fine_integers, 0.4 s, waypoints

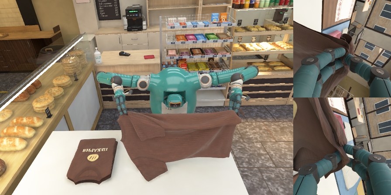R 489 -320 1249, 87 27 -41, 47 -18 87, 0, tips 0 -6 146, 12 9 148, -12 6 147. L 495 296 1245, 87 -26 -42, 47 16 87, 0, tips 0 11 145, 12 -3 146, -12 -3 148. Base. Camera 1369 -116 1910, -84 -6 -54, -4 100 -5
48939,-31974,124869,16291,16083,13089,0,0,-634,14588,1151,879,14783,-1152,647,14662,49477,29579,124524,14557,14537,6215,0,0,1064,14536,1151,-272,14599,-1151,-267,14773,0,0,0

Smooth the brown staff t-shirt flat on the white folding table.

48940,-31867,124718,16293,16088,13075,51,0,2257,12750,1152,-1645,13471,-1151,-1648,13496,49463,29582,124525,14546,14541,6210,0,0,-263,13918,1151,613,14200,-1151,1018,14081,-9,-22,0
